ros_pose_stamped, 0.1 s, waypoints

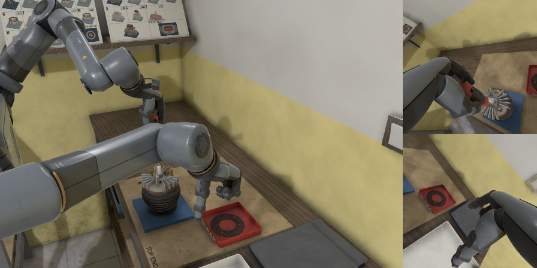R 517 -340 283, 0 1 -100, 94 35 0, 71, tips 17 -13 122, 29 105 124, 6 43 74, -13 40 66. L 489 -13 353, 0 -1 -100, -72 -69 1, 39, tips 17 -19 124, 26 -74 125, 6 -74 125, -13 -40 66. Base. Camera 223 -862 738, 40 81 -43, 89 -45 -2
right_pose: {position: {x: 0.5166, y: -0.3397, z: 0.2833}, orientation: {x: -0.572, y: -0.820, z: -0.002, w: 0.003}}
right_gripper: {position: 0.0706}
right_thumb: {thumb_x: 0.0165, thumb_y: -0.0130, thumb_z: 0.1218}
right_index: {index_x: 0.0289, index_y: 0.1046, index_z: 0.1240}
right_middle: {middle_x: 0.0056, middle_y: 0.0434, middle_z: 0.0744}
right_ring: {ring_x: -0.0131, ring_y: 0.0401, ring_z: 0.0663}
left_pose: {position: {x: 0.4891, y: -0.0127, z: 0.3531}, orientation: {x: 0.920, y: -0.392, z: 0.000, w: 0.005}}
left_gripper: {position: 0.0386}
left_thumb: {thumb_x: 0.0168, thumb_y: -0.0190, thumb_z: 0.1238}
left_index: {index_x: 0.0260, index_y: -0.0739, index_z: 0.1251}
left_middle: {middle_x: 0.0056, middle_y: -0.0743, middle_z: 0.1250}
left_ring: {ring_x: -0.0131, ring_y: -0.0401, ring_z: 0.0663}
base: {forward: 0.0000, left: 0.0000, turn_left: 0.000}

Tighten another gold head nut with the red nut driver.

right_pose: {position: {x: 0.5170, y: -0.3395, z: 0.2836}, orientation: {x: -0.572, y: -0.820, z: -0.006, w: 0.001}}
right_thumb: {thumb_x: 0.0166, thumb_y: -0.0130, thumb_z: 0.1218}
right_index: {index_x: 0.0288, index_y: 0.1050, index_z: 0.1242}
right_middle: {middle_x: 0.0056, middle_y: 0.0435, middle_z: 0.0745}
right_ring: {ring_x: -0.0133, ring_y: 0.0401, ring_z: 0.0660}
left_pose: {position: {x: 0.4881, y: -0.0134, z: 0.3525}, orientation: {x: 0.984, y: -0.175, z: 0.000, w: -0.002}}
left_gripper: {position: 0.0131}
left_thumb: {thumb_x: 0.0168, thumb_y: -0.0270, thumb_z: 0.1238}
left_index: {index_x: 0.0250, index_y: -0.0669, index_z: 0.1251}
left_middle: {middle_x: 0.0056, middle_y: -0.0683, middle_z: 0.1250}
left_ring: {ring_x: -0.0133, ring_y: -0.0405, ring_z: 0.0660}
base: {forward: 0.0000, left: -0.0001, turn_left: 0.000}
